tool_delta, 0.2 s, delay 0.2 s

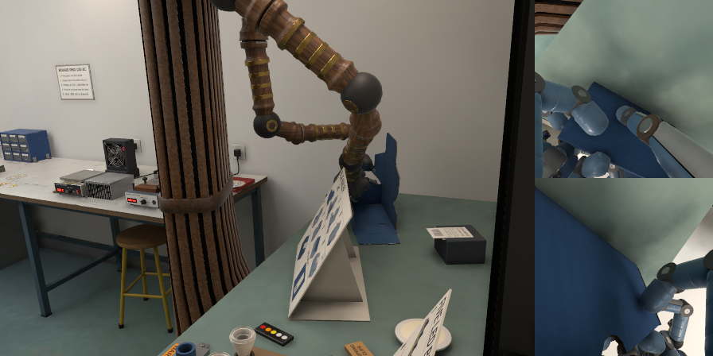R 306 589 1748, 14 70 70, -20 -67 71, 15, tips 0 0 178, 35 0 132, 0 35 132, -34 0 133. L 339 592 1785, -9 83 -55, 30 55 78, 17, tips 0 0 179, 34 0 132, -1 -36 131, -102 2 178. Base. Camera 629, -1 27 96, 100 5 0

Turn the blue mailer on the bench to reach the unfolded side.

R502510510497508493499t500501500i499500500m500499500r500500501 L514507490500499499498t500499499i500500501m501501502r511489503 B500500500
